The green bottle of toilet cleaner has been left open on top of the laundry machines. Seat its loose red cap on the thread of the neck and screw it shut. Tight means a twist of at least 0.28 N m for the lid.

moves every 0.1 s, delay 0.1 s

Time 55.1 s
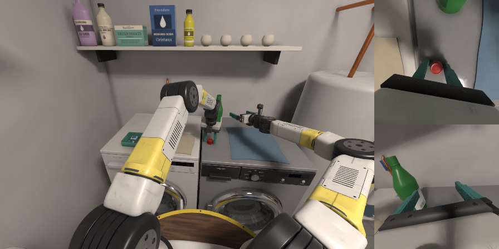C529 R586607482479520596598500521110e621576332 L536643450505599512592500461047e493543370

L499500497493500502500
L498500498496500501500
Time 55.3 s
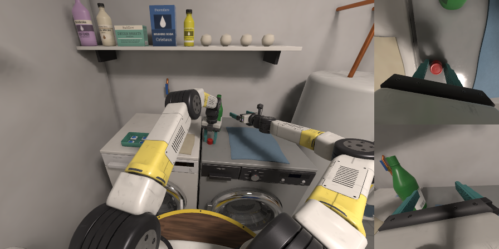C529 R586607482479520596598500521110e621576332 L536643450501600504592500461047e495550372

hold
L499499499
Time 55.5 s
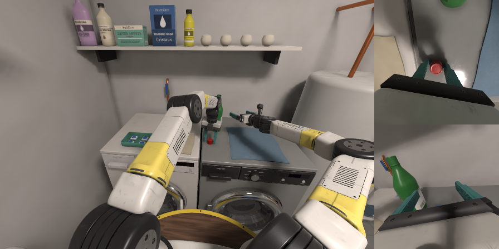C529 R586607482479520596598500521110e621576332 L536644450500600500592500461047e496553373

L499499498500500500460
L499499498500500500460
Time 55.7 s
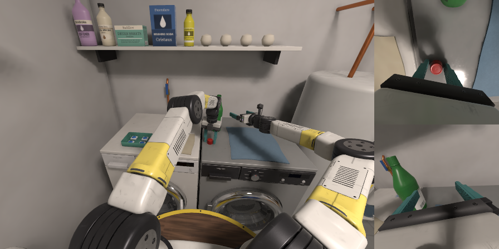C529 R586607482479520596598500521110e621576332 L536644450500600500592500461047e496554373

L499499499500500500460
L499499499501500500460
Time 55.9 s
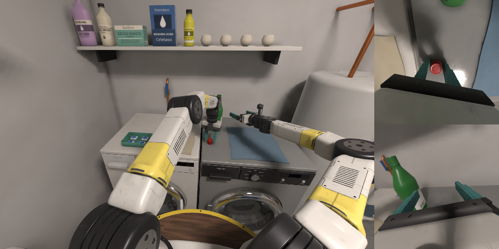C529 R586607482479520596598500521110e621576332 L536643450500600500592500461035e496554373

L499500498501500500490
L499499498500500500490
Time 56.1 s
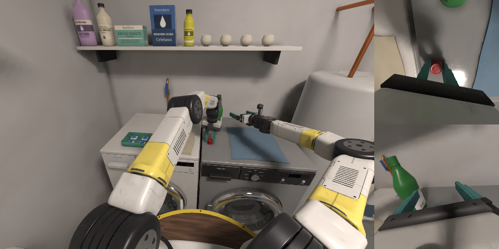C529 R586607482479520596598500521110e621576332 L536643450500600501592500461034e496554373

L499498499500499500490
L499494499500497500500
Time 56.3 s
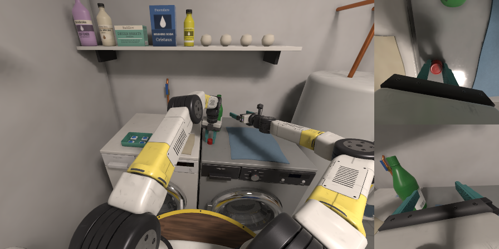C529 R586607482479520596598500521110e621576332 L536643450500600500592500461034e496553373

L498486498500495500500
L498474498500491500500
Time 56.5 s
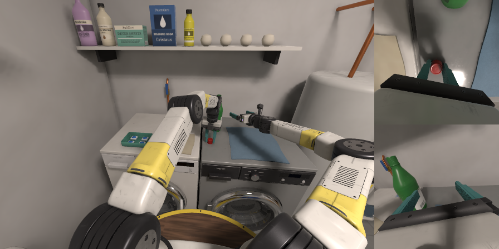C529 R586607482479520596598500521110e621576332 L536642450500600500593500463034e496553373

L499463497500487500500
L498456495500484500500
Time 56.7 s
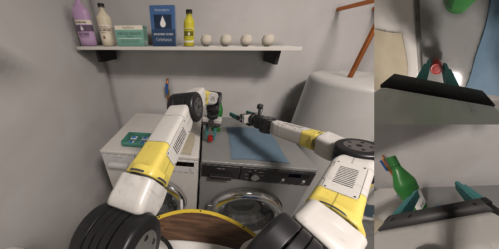C529 R586607482479520596598500521110e621576332 L536635450500600500596500471034e496551372

L497452494500482500500
L497452491500482500500
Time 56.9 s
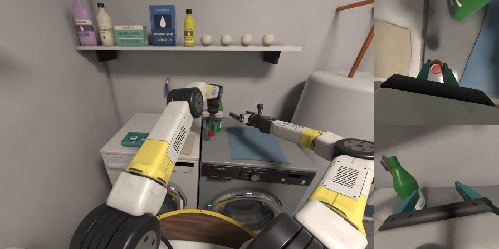C529 R586607482479520596598500521110e621576332 L536625449500600501599500484034e496546370

R498499498 L497453489500482500500
R492498495 L496453486499482500500
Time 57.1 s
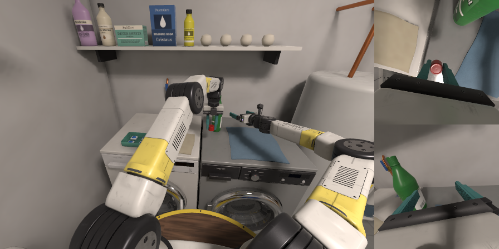C529 R586607482479520596598500521110e621576332 L535615447500600501600500498034e496541368

R484498491 L495453484499482500500
R473498485 L494455482500481500500
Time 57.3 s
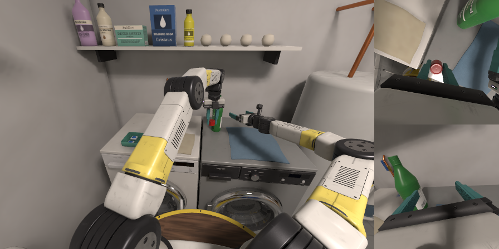C529 R584606481479520596598500521110e621576332 L535604444500600500599500512034e496536365

R465498481 L495456480500481500500
R461498480 L494456478500482500500
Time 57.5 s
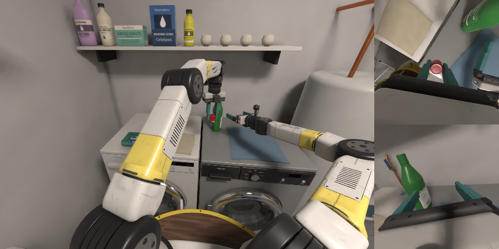C529 R577606477479520596598500521110e622576331 L534594440500600500596500527034e495529361

R460500481e498505503 L494456478500482500500
R462501489 L494458478500483499500
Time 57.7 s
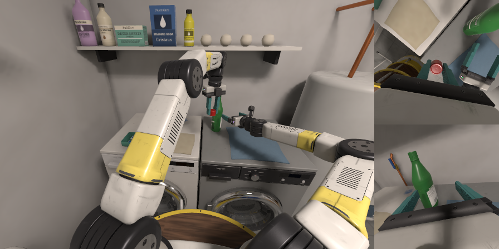C529 R569606473479520596598500521110e622576331 L532584436500600501592500540034e493523357

R467502498 L494461480500484500500
R477502504 L495471485499488500500
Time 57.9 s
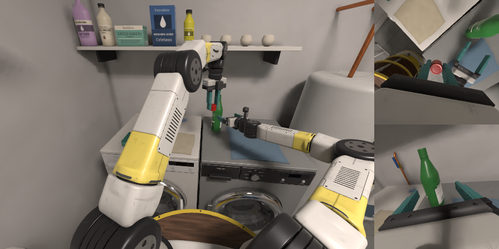C529 R561607472479520596598500521110e621577332 L531575432500600501585499552034e492518353

R489502507 L497482490499492500500
R496501505 L498492495
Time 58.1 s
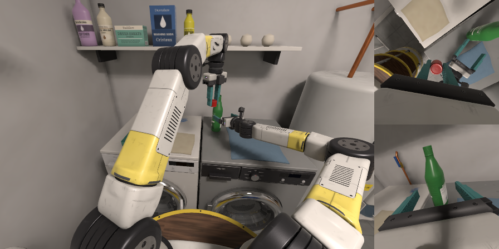C529 R557607473479520596598500521110e619577335 L531570429500600500581500559034e492515350

R498499501
hold
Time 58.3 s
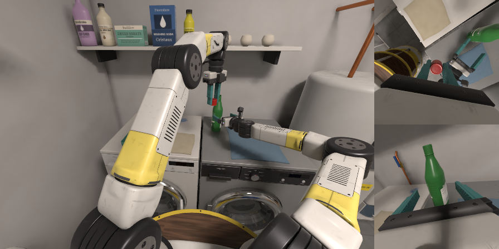C529 R557608474479520596598500521110e618578336 L531568428500600500580500560034e492514350

hold
hold
R497501510 L498499498500496500500
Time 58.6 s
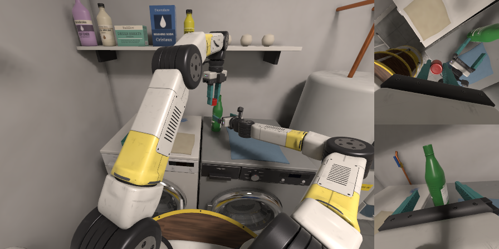C529 R556608474479520596598500521110e618577336 L531569428500600500580500560034e492515350

R494504523 L498499498500491500500
R490506534e476512527 L499499499500487500500
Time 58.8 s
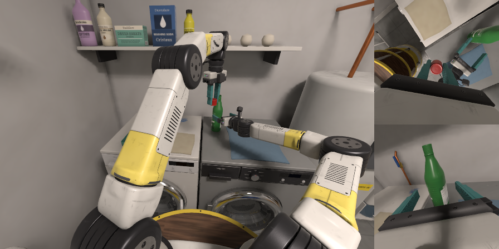C529 R556608478479520596598500521110e617578338 L531568428500600500577500564034e492515350

R490506539 L499499499500484500500
R491506537 L499500499500483500500
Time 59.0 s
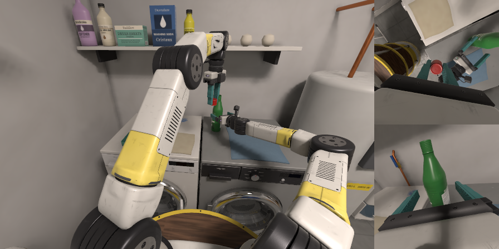C529 R554610486479520596598500521110e612580343 L531568428500600500569500572034e492515350

R492505531 L499500498500483500500
R494504522 L499499498500486500500
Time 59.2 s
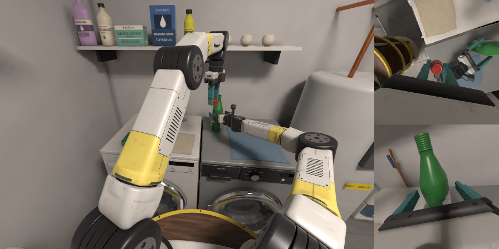C529 R552611494479520596598500521110e606581349 L531569428500600500559500581034e493515349

R496501513 L498499498501490500500
R498499505 L498499498501494499500
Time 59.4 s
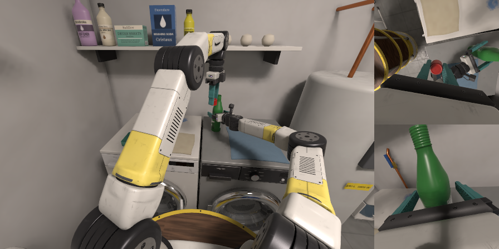C529 R551613499479520596598500521110e601582353 L531568428500600500551500586034e493515349

hold
L499500499500500500500
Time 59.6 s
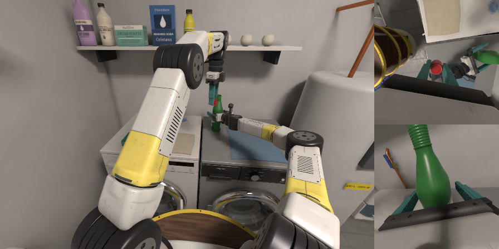C529 R551612500479520596598500521110e600583355 L531568428500600501548499588034e493514348

R499499499500501500460
R499499499500500500460
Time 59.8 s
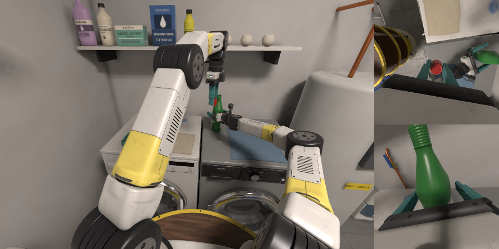C529 R551613500479520596598500521110e600583355 L531568428500600500548500588034e493514348

R499499498500500500460
hold
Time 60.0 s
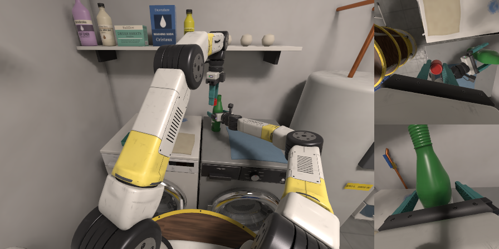C529 R551613500479520596598500521110e599582355 L531569428500600500548500588034e493514349

R499499499
R499499499500500500460
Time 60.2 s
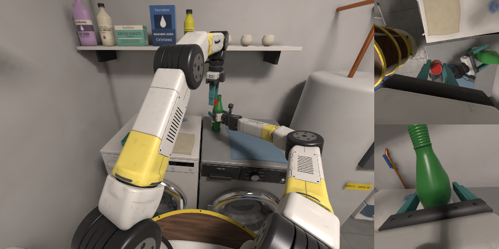C529 R551613500480520596598500521085e600582354 L531568428500600500548500588034e493514349

R499499499500500500460
R499499499500500500490
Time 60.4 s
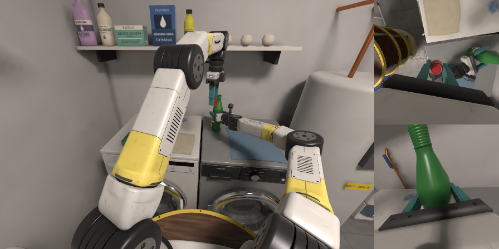C529 R551613500480520596598500521076e600582355 L531568428500600500548500588034e493514349

R499498499500500500490
R498495496500500500490 L499500499500497499500
R497491492 L499500499499494499500
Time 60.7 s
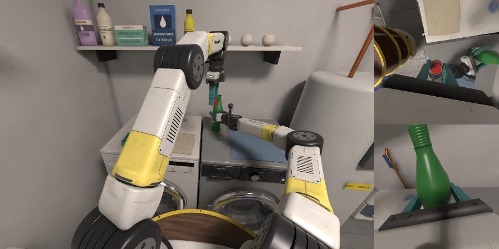C529 R551613499480520596598500521076e600582354 L531569428500600500547500588034e493514348

R495488482 L499500498499490498500
R493490471e517497486 L499501498499486498500
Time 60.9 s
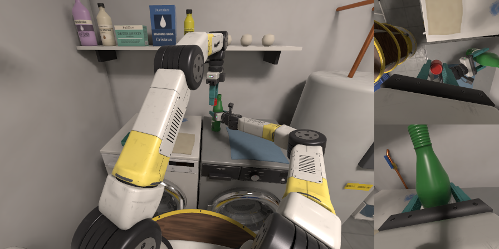C529 R550611497480520596598500520076e601581354 L531569428501600499542500591034e493514349

R491493462 L499501498500484497500
R490496459 L499503499500484497500
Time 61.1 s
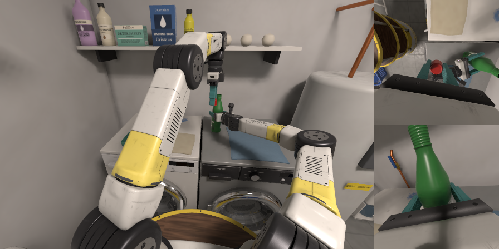C529 R549609490480520596598500520076e605579350 L531569428503600499531500595034e493514349

R489498458 L499502499499485497500
R489499458e518505482 L500502499499485497500
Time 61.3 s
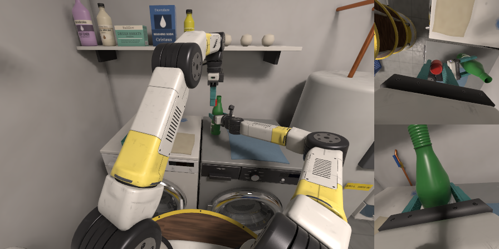C529 R547609481480520596598500520076e610579346 L531570428505600499519500598034e492513348

R489499458 L499502499500484497500
R490499458 L499501498501484497500
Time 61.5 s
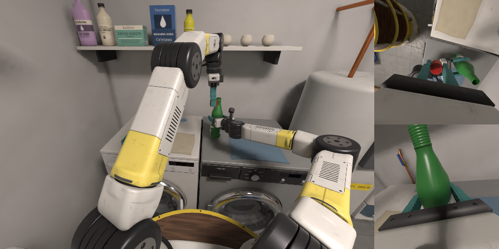C529 R544609471480520596598500520076e614579342 L531570428507600499507500600034e492513348

R489499458e514504484 L499501499501485497500
R489499458 L500502499500485497500
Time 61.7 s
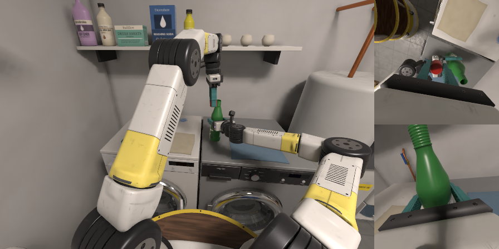C529 R542609462480520596598500520076e617579338 L531571428510600501495500600034e491511346

R489499459 L500502499500484497500
R490499460e510505487 L499501500501484497500
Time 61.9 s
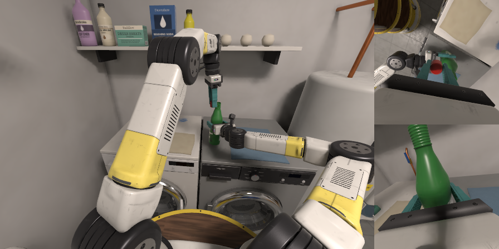C529 R540609453480520596598500520076e620579334 L532572428512599502483500599034e490510345

R492502466 L498501500501486497500
R493506474 L499502499501488498500
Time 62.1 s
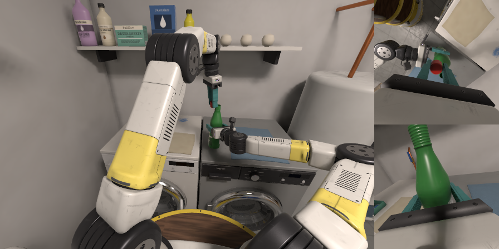C529 R538609445480520596598500521076e623580331 L532572429514599504471500596034e490509344

R495508484 L499501499501491499500
R497507492 L499500499501494499500
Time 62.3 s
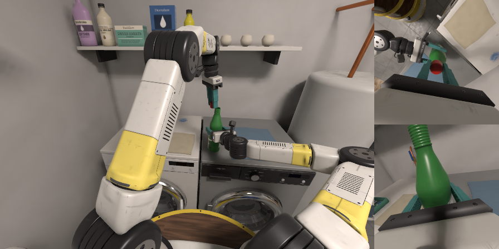C529 R537611440480520596598500521076e624581329 L532572429514599506463500593034e490508342

R498504497
hold
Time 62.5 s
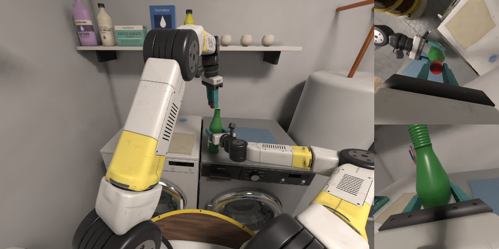C529 R537613439480520596598500521076e624583329 L532573429515599507460500592034e490507342

hold
hold
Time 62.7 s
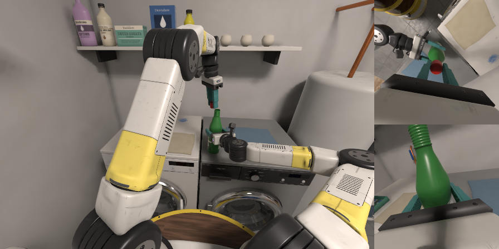C529 R537613439480520596598500521076e624583329 L532573429515599507460500592034e489507341

hold
hold
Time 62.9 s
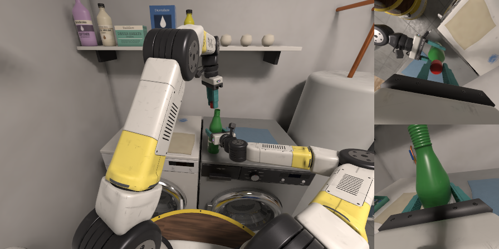C529 R537613439480520596598500521076e624583329 L532573429515599507460500592034e490507341

hold
L504504502
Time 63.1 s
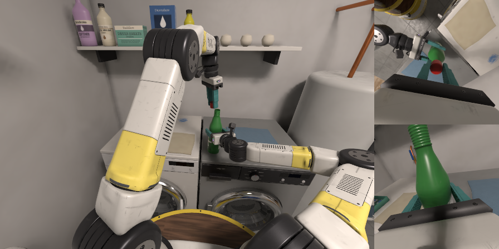C529 R537613439480520596598500521076e624583329 L532573429515599507460500592034e490507341

L509509505
L511510506
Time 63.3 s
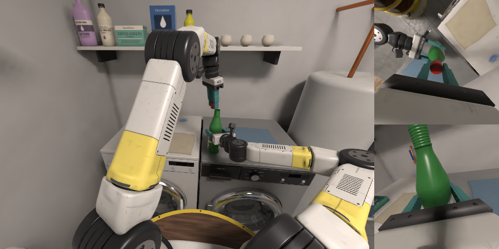C529 R537613439480520596598500521076e624583329 L533574430515599507460500592034e490507342

L510508505
L507506502
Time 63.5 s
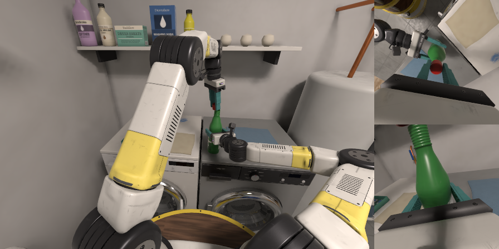C529 R537613439480520596598500521076e624583329 L536576431515599506460500592034e492510344

L503504500
L501503500499500501500
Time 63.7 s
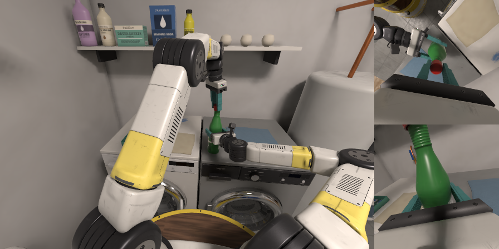C529 R537613439480520596598500521076e624583329 L538578432515599507460500592034e493511345

L500503499499500503500
L499503499498500505500
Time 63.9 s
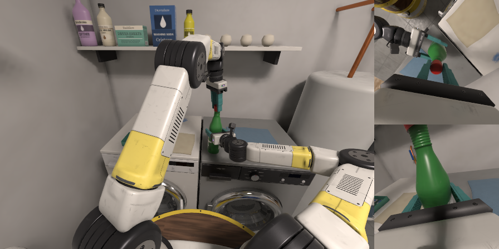C529 R537613439480520596598500521076e624583329 L538579432513599506460500592034e494512346

L498503498497500506500
L498502499498500504500
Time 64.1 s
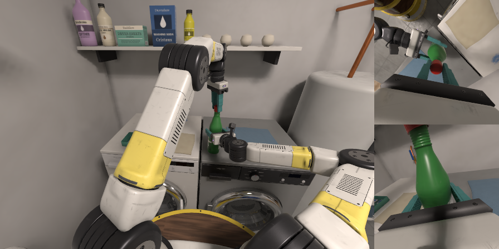C529 R537613439480520596598500521076e624583329 L538579432509600504460500592034e496514347

hold
hold
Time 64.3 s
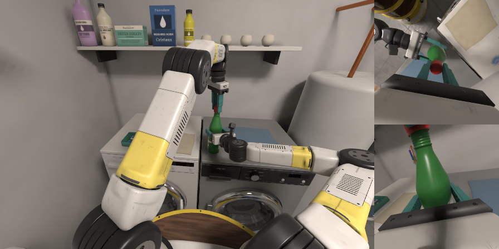C529 R537613439480520596598500521076e624583329 L538580432507600503460500592034e498516349

hold
L499504498499500503500
L499509498498500505500
